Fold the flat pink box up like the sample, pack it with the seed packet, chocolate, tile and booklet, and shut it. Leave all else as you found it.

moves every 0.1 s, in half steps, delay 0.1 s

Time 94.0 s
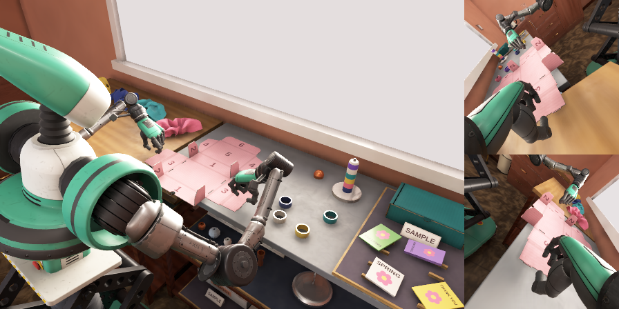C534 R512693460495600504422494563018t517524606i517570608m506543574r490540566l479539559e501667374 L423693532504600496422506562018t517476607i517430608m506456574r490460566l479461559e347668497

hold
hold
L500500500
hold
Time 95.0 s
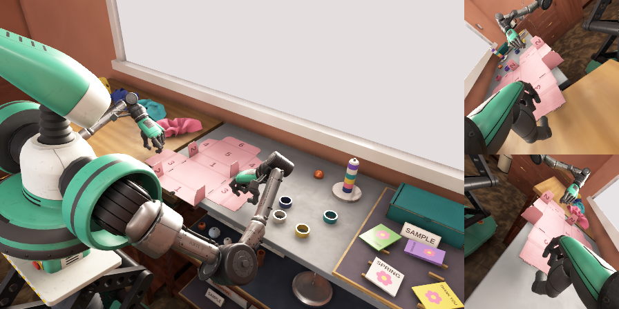C534 R512693460496600504422495563018t517524606i517570608m506543574r490540566l479539559e500667374 L423694532504600497422505562018t517476607i517430608m506456574r490460566l479461559e347668497

R496526503 L499526502
R498524503 L499526502
R499526502 L499526502
R497524501 L502524501
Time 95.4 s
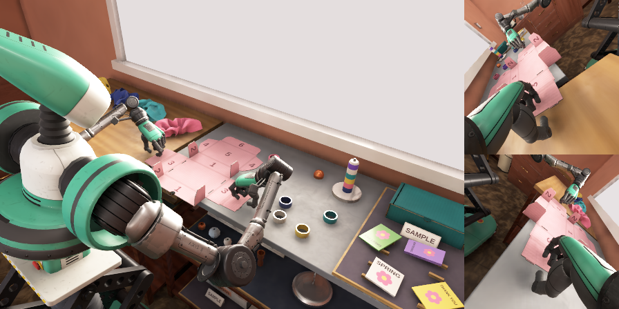C534 R512698461496600504422495563018t517524606i517570608m506543574r490540566l479539559e499669374 L423699532504600496422505562018t517476607i517430608m506456574r490460566l479461559e347669496

R494516503 L504514497502502501500
R490514506 L508514493
R488512509 L512514491i500500502
R487512511t501501500 L515512490t500500501
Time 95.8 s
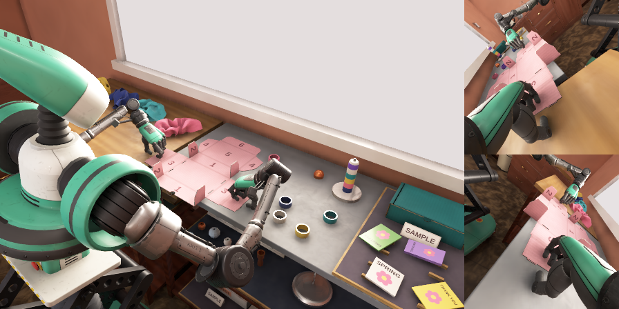C534 R511699461496600504423495563017t516524606i518567606m506543574r490540566l479539559e499669374 L424700532504600498422505563016t517476606i517432606m506456574r490460566l479461559e348670495

R487512511t501501501i499504503 L513512489i499497503
R488510509 L512510491i499496503
R488508509i499505504 L512510491i498495503
R489508508i499506504 L512508491i498494504
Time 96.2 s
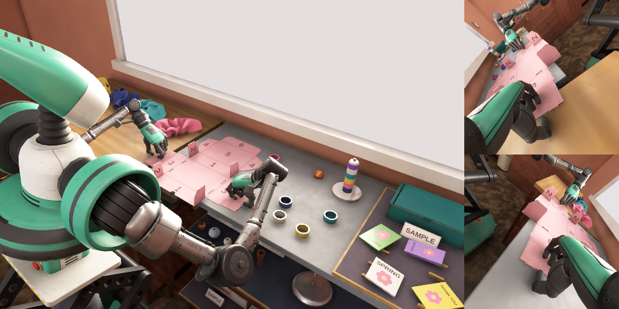C534 R509699463497600504422495563015t517524606i518567606m506543574r490540566l479539559e498669375 L426700530504600498422504563015t517476606i518434606m506456574r490460566l479461559e348670495

Li498493504
R492510507i498506503 L506510497498500499500
Ri498507503 Li498493504
Rt501502500 Lt500499500
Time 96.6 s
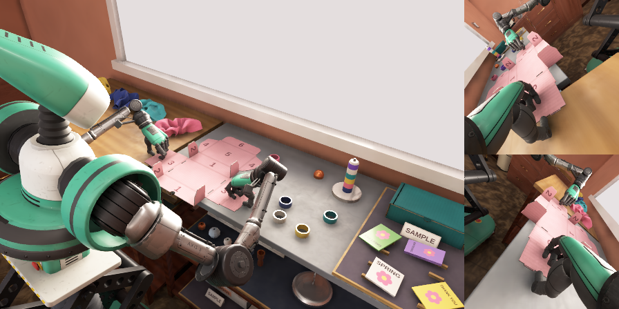C534 R508699463497600504423495563018t517523607i517568607m506543574r490540566l479539559e498669376 L427700530504600497422505563017t517477607i517432607m506456574r490460566l479461559e349670495

R493508505 L504508497i498493503
R493492505498500499500t500503499 L504492497501500503500t500498500
R494474503497500498500 L504474497i498493503
R493460505t500505498i499503502 L505460496i499495502
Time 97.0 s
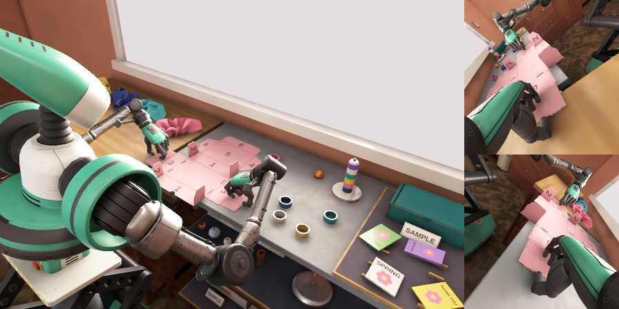C534 R508697464497600503422496563021t517522608i516574610m506543574r490540566l479539559e499669376 L427698530503600498422504563021t517477608i516426610m506456574r490460566l479461559e349670496

R493456505t500505498i500498499 L507456492t500497498i500502499
R486464508502500501500t500505498i501496498 L511464488t500496498i501505498
R484472512503500504500t500505498i501496498 L517472486498500499500i501505498
R480478516504500505500t500506498 L520480484496502495500t501494498
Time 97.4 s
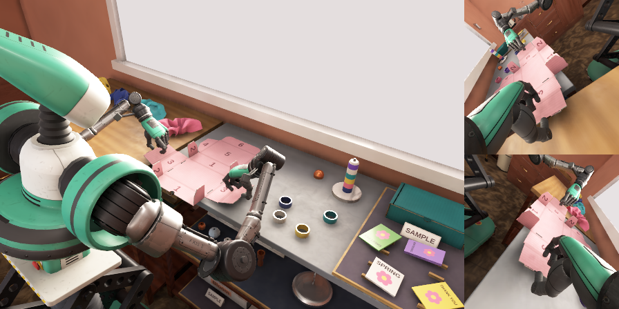C534 R506690465497600503423495563021t517521607i517571608m506543574r490540566l479539559e500668378 L429690528503600498422504562022t517480607i517429609m506456574r490460566l479461559e350668497

R478482520504500505500 L521482482496502495500t501492498
R475484520t500508497 L525484480496500495500
R476484519503498504500t500504498i500502499 L522486480t500495498i500498499
R493480505504500505500t500496501 L506480494497500496500t500503500
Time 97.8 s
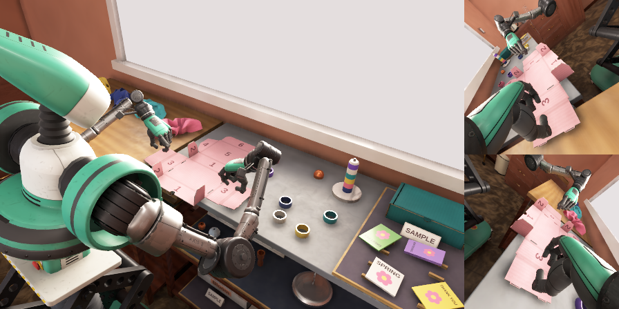C534 R501686469494600506422492562014t517528604i517571608m506543574r490540566l479539559e499668380 L433687524506600495422508563015t517473605i517429608m506456574r490460566l479461559e352669497

R511480488504500505500t499493502i499503500 L486480508496500495500t499506501i500497500
R528498474504500505500t499493502i499503500 L470498520495500493500t499507501i499497500
R533522470505500507500 L465524526495500493500
R530542475504500509500 L470542525495500493500
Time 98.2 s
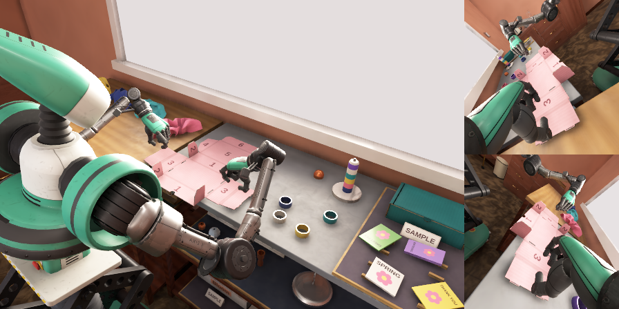C534 R506686465490599509423487562023t516520607i516574608m506543574r490540566l479539559e500668377 L429687528510599492423513562024t516480606i516426608m506456574r490460566l479461559e350669497

R520550484505500507500t500499500 L480548516494500494500
R505546496 L495544504
R489536508502500501500t500503500i500497500 L508536493498500499500t500498500i500503500
R479516518t501509500i501492500 L521518482t501492500i501508500
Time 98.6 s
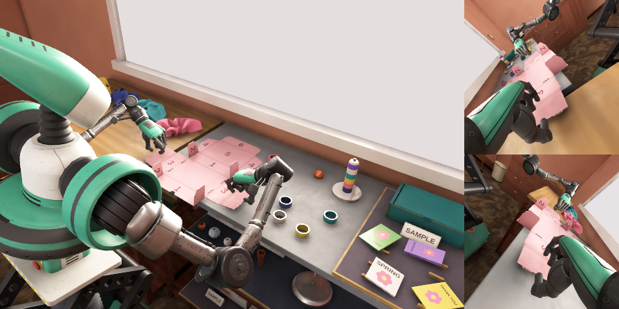C534 R507695464487598511424483562024t516520607i516574607m506543574r490540566l479539559e498670375 L427695529513599489423517562024t516480606i516426608m506456574r490460566l479461559e349671495

R474502522t501511500i501488501 L526504478t501489500i501512500
R477490517t501510500i501490501 L522490480i501510500e515508494
R484486512i501495500 L514484487t501493500i501505500
R493484505t500495499i501498498 L506484494t500503500i500501499
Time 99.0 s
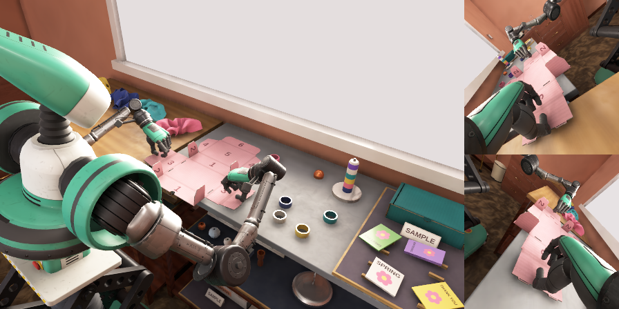C534 R503694467487599511424483562006t517532607i518563609m506543574r490540566l479539559e497671377 L432695526513599489423517562007t517469606i518438608m506456574r490460566l479461559e351672494

R496486503t500499498i501494497m500500498r500501498l500500498 L504488497t500501499i501505498m500500498r500500498l500500499
Rt500498500i500499500m500500501r500501500l501500500 L501492498t500502500i500501500m500500501r500499500l501500500
Rt500502500r500500501 Lt500497500m500500501r500500501
Rt500503501l500500501 Lm500500501r500500501l500500501
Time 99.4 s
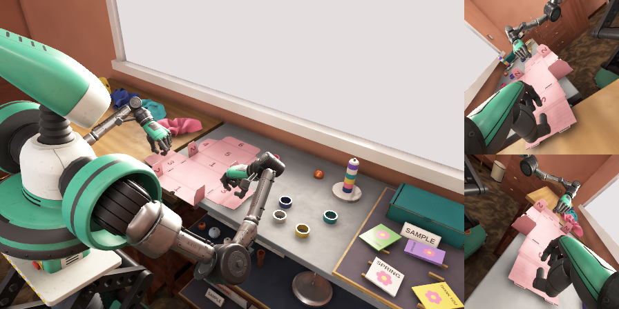C534 R502692468487598511424483562007t517530606i518561607m506543574r490540566l479539559e497671377 L432693525513599489423517562007t517470606i518439607m506456574r490460566l479461559e351672494

Rt500503499i500496499m500501499r500500499 Lt500497499i500504499m500500499r500500499l500500499
Rt500501500i500498500m500501500r500501500 Lt500499500i500502500m499500500r499500500l500500501
Rt500504500i500495500r500501500 Lt500496500i500504500m500500501r499500500l501500500
Rt500504501i500496501m500500501r500500501 Lt500496501i500504501m500500501r500500501l500500501
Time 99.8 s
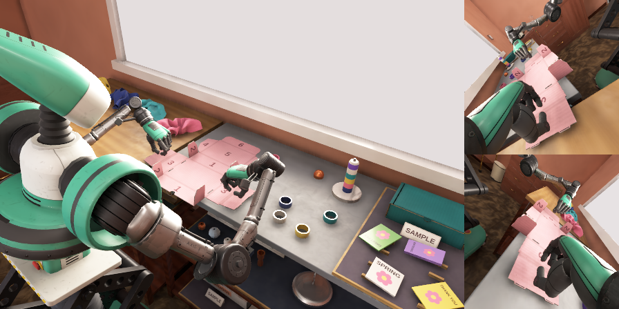C534 R502692468487598511424483562004t517533606i518559608m506544574r490541566l478539559e497671377 L432693525513599489423517562003t517467606i518441607m506457574r490460566l479461560e351672494

Ri500495500
Rt500503500i500495500 Lt500497500i501505500
Ri501495500 Li501505500
Rt500503500 Lt500498500
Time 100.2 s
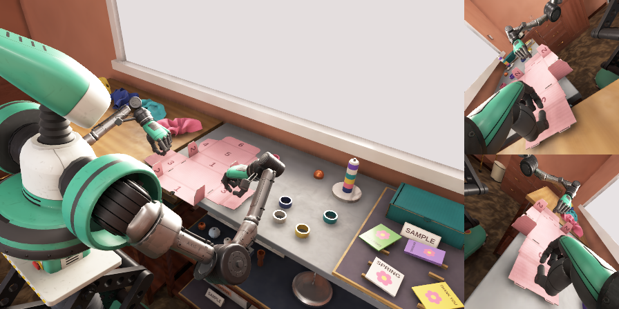C534 R502692468487598511424483562000t517537607i519553608m506543574r490540566l478539559e497671377 L432693525513599489423517562000t518463606i519447608m506457574r490460566l479461560e351672494

Rt500503500 Lt500497500
Rt500504500 Lt500496500
Rt500505499 Lt500495500
Rt501504497i501496497m500500499r500500499 Lt500499499i500502499
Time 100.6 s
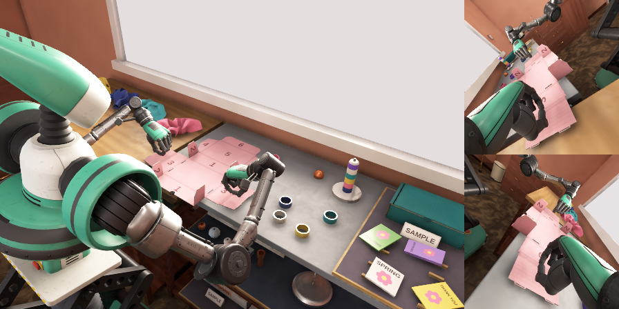C534 R502692468487598511424483562000t517540607i519552609m506544574r490540566l478539559e497671377 L432693525513599489423517562000t517460607i519448609m506457575r490460566l479461560e351672494

Rt500502498i500497498m500500497r500500497l501500497 Lt500498498i500504498m500500498r500500498l500500498
Lm500500497r500500497l501500497
Rt500502499m500500497r500500497 Lm500500497r500500497
Rt501502499m500500498r500500498l500500499 L499500502i501502498m500500498r500500498
R505498496t501499499i500501499m500500499r500500499 L495498504t500500499i500499499
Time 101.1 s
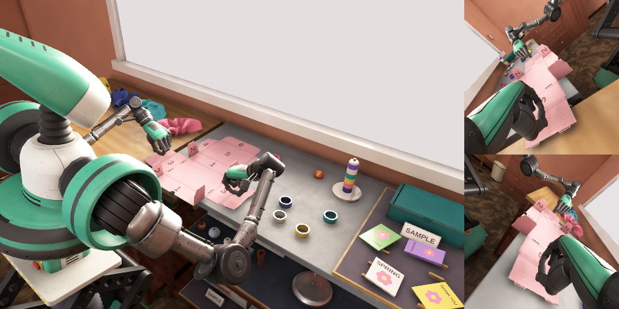C534 R502692468487598511424483562000t517540606i519551608m506544571r490540563l479539557e497671377 L432693525513599489423517562000t517460606i519449608m506457572r490460564l479461557e351672494

R508498493t500495501i499507500m500500502r500500502l500500502 L490498506t500505502i499492500m500500502r500500502l500500501
R510498490t500492501i499511500l500500502 L487498507t500509501i498489500l500500502
R510498490t500492501i499510500 L486498508t500508502i498490500
R510498490t500495500m500500502r500500502l500500502 L486498508t500505500i499494500m500500502r500500501l500500502
